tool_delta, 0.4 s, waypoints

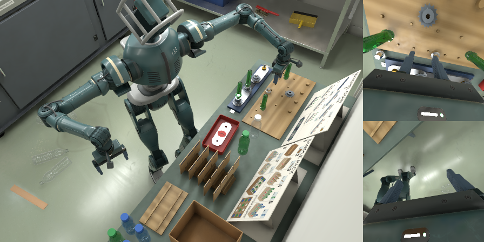R -358 1151 643, 0 100 0, -83 0 -56, 110. L 451 1258 1203, -1 100 1, -59 0 -81, 44. Base. Camera 1350, -5 80 60, 100 6 0

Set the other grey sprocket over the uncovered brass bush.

R500500500 L585491529500501500500
